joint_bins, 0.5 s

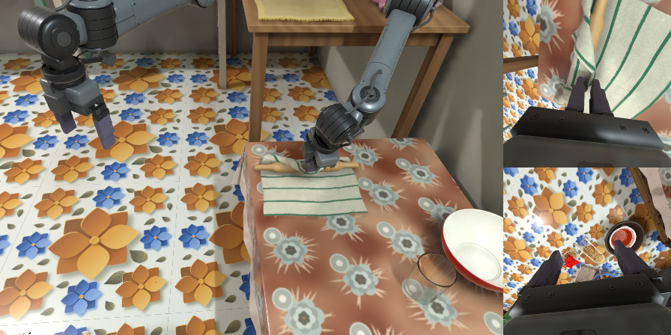R joints 18 2 6 78 4 -96 -10, 530 -309 243, 0 0 -100, 0 100 0, 94. L joints -17 -8 -1 82 -27 -83 -25, 215 99 67, -31 -20 -93, 72 59 -37, 15. Torso joints 372. Base. Camera 890 206 698, -66 -27 -70, -42 91 4

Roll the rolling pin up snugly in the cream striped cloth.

128 128 128 128 128 128 128 255 97 166 55 168 199 160 194 123 128 128 128 128
